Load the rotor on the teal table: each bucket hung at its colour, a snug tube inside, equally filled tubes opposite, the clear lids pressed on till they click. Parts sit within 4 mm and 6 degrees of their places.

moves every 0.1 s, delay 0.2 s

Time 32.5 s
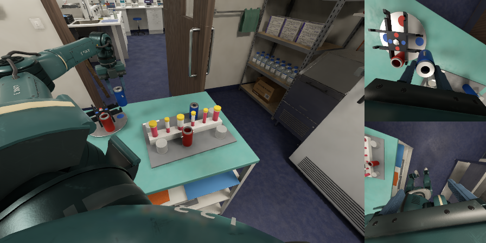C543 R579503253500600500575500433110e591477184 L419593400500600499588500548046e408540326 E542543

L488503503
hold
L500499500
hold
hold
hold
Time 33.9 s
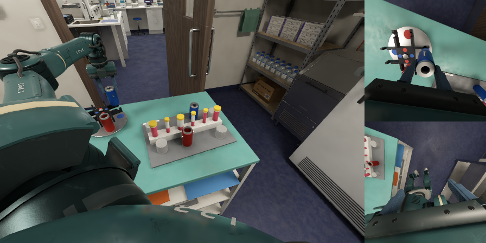C543 R579503253500600500575500433110e591477184 L410594402499600499592501538046e410539327 E542543

L501534499499500499500
L500531499
L500525500
L500517500
L500512500
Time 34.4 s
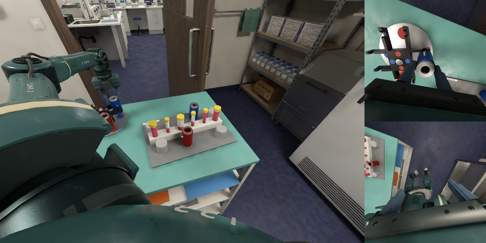C543 R579503253500600500575500433110e591477184 L410610401501600498593500537046e411541329 E542543

hold
L500501500e500498501
Le500496500
hold
hold
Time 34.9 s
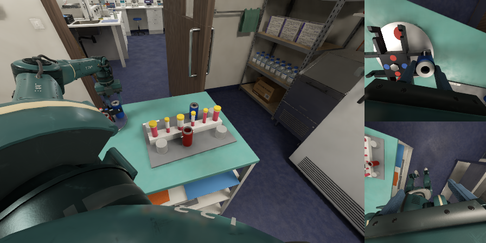C543 R578503253500600500575500433110e591477184 L410616402501600498593500537046e413542330 E542543

L500499500
hold
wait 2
L500500500500500500513
hold
hold
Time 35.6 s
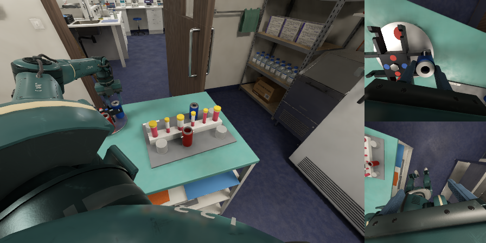C543 R579503253500600500575500433110e591477184 L410616402501600498593500537046e413542330 E542543

hold
hold
L500491500
L501479499
L510475495501500500500
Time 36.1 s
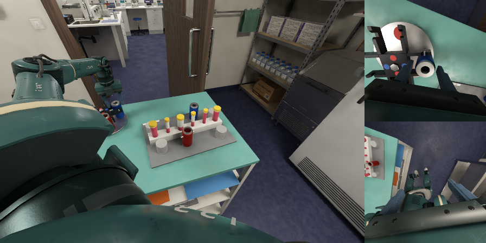C543 R579503253500600500575500433110e591477184 L410616402501600498593500537059e413542330 E542543

L522477489502499501507
L534483483502498501500
L544489478503498501500
L549494475503498501500
L550497474503497502500
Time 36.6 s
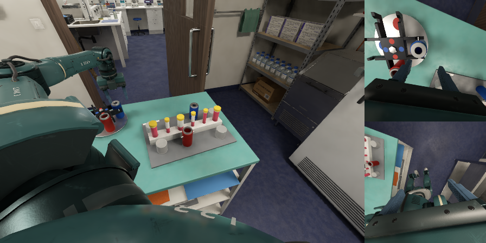C543 R579503253500600500575500433110e591477184 L421605397500600501592500539066e406541324 E542543

L551499474504497502500
L551500474504497501500
L551500475504497501500
L551500475504496502500
L550500474504496502500
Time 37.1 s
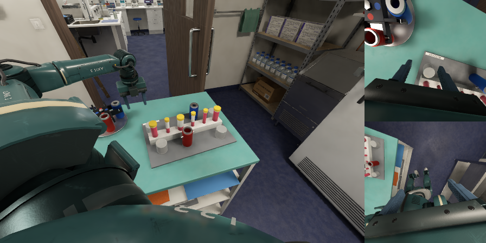C543 R579503253500600500575500433110e591477184 L445603385496600508590500543066e403542320 E542543

L550500474504497502500
L550500474503497501500
Re500500499 L550500475503496501500e529491524
L550501475503496502500
L550500475504497502500
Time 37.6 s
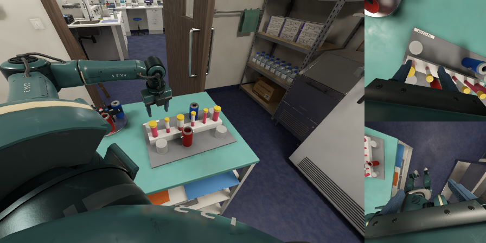C543 R579503253500600500575500433110e591477184 L475603370491598516587500549066e411540328 E542543

L549504474503498502500
L546506476502498501500
L536510481501498501500
L523512488501499500500
L512509495
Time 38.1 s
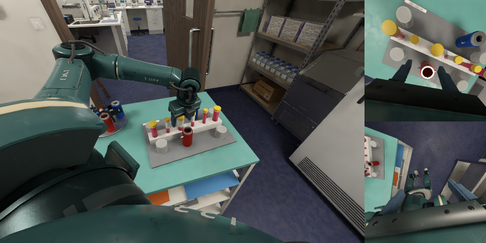C543 R578503253500600500575500433110e591477184 L500605358486597521584500554066e432536341 E542543

L504504498
hold
L500500500500500500500
hold
L499507502
L499516503499500500500
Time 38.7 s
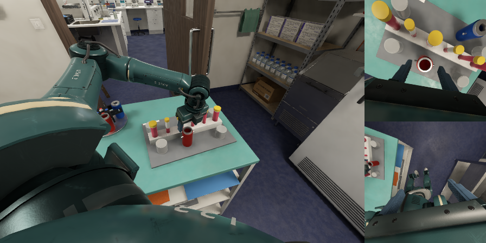C543 R579503253500600500575500433110e591477184 L505608355486596522584500554066e440537344 E542543

L499520502
L500519500499500500500
L500512500
hold
hold
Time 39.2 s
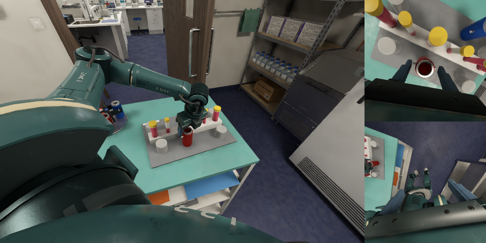C543 R579503253500600500575500433110e591477184 L504616356485597521584501554066e441540344 E542543

L500500500500500500470
hold
hold
hold
hold
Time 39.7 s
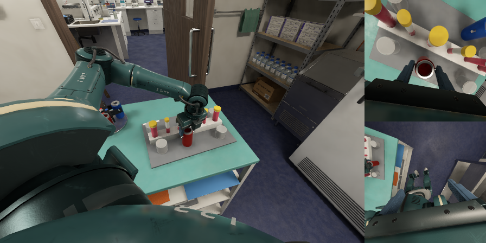C543 R579503253500600500575500433110e591477184 L504617356485597521584501554049e441540344 E542543

hold
L500499500
L500488500e497492499
L499473500
L497457502
L493447503
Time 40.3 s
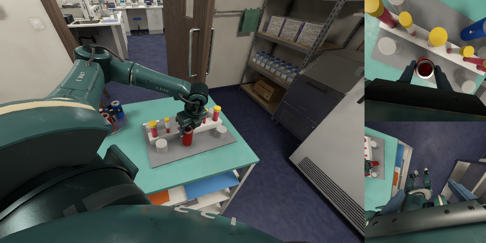C543 R579503253500600500575500433110e591477184 L504614356486597521584501554047e441539344 E542543

L489447505
L484453507501499500500
L478460509
L473466511
L467474514500499500500
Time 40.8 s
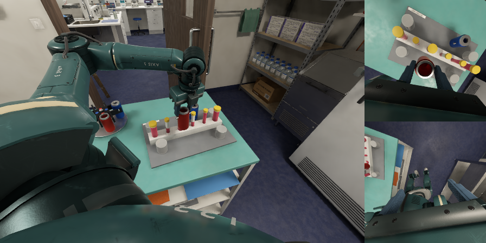C543 R579503253500600500575500433110e591477184 L499589359486597521584500555047e433532341 E542543

L463482517
L457490519500498501500
L451496521
L447499522
L446501523501498500500
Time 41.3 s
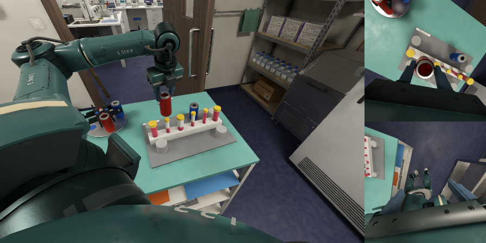C543 R579503253500600500575500433110e591477184 L482579366486597521583500556047e418534334 E542543

L447501523
L447501523500498501500
L447501523500498501500
L447501523e487511483
L447501523501498501500e490510486
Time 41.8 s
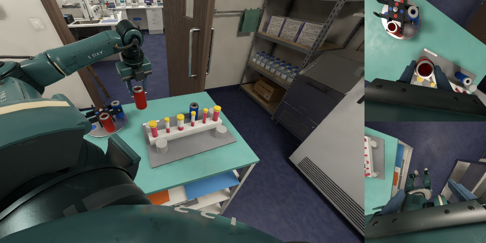C543 R579503253500600500575500433110e591477184 L450579379484597520581501559047e404541321 E542543

L447500523e493508490
L447500523500498500500
L447501522500498500500
L447501523501498501500
L447501524
